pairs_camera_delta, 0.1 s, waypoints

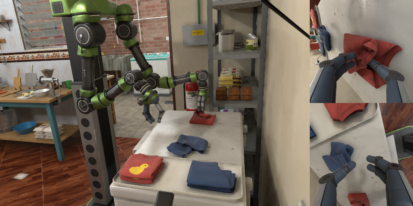R 2 83 1202, 21 95 24, -81 3 59, 25, tips 0 -22 145, 12 20 147, -12 20 146. L 301 50 1560, -17 90 -40, 34 43 84, 27, tips 0 22 145, 12 -22 146, -12 -21 147. Base. Camera 598, -9 -95 -30

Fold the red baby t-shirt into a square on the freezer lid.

R: position x=+0 y=+1 z=-1 grip=+1 thumb thumb_x=+0 thumb_y=+0 thumb_z=+0 index index_x=+0 index_y=+0 index_z=+0 middle middle_x=+0 middle_y=+1 middle_z=+0 | L: position x=+5 y=-8 z=+12 rotation rx=+0.2 ry=+0.1 rz=+0.0 thumb thumb_x=+0 thumb_y=+0 thumb_z=+0 index index_x=+0 index_y=+0 index_z=+0 middle middle_x=+0 middle_y=+0 middle_z=+0 | base forward=+0 left=+0 turn_left=+0.0
